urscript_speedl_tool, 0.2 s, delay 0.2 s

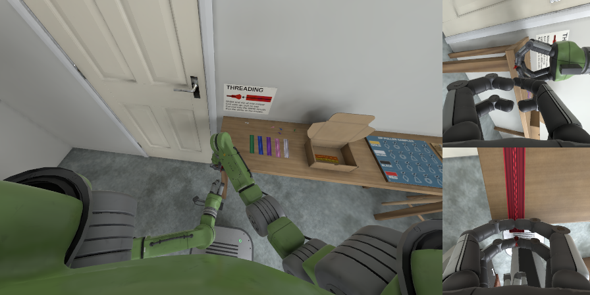R 2 748 362, 1 100 4, 98 0 -17, 0, tips 18 -8 130, 18 5 130, -18 9 131, -18 -9 131. L -14 725 267, 21 26 94, 22 -95 22, 0, tips 0 0 146, 18 -11 108, -18 -11 109, -18 12 109. Base. Camera 753, 0 84 55, 100 0 0

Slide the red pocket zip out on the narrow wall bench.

speedl(in_tool([0.000, 0.002, 0.001, 0.00, 0.00, 0.00]), a=5) # right
rq_move(255) # right
set_thumb([0.000, 0.000, 0.000]) # right
set_index([0.000, 0.000, 0.000]) # right
set_middle([0.000, 0.000, 0.000]) # right
set_ring([0.000, 0.000, 0.000]) # right
speedl(in_tool([0.000, 0.000, 0.000, 0.00, 0.00, 0.00]), a=5) # left
rq_move(255) # left
set_thumb([0.000, 0.000, 0.000]) # left
set_index([0.000, 0.000, 0.000]) # left
set_middle([0.000, 0.000, 0.000]) # left
set_ring([0.000, 0.000, 0.000]) # left
set_base([0.000, 0.000, 0.00])
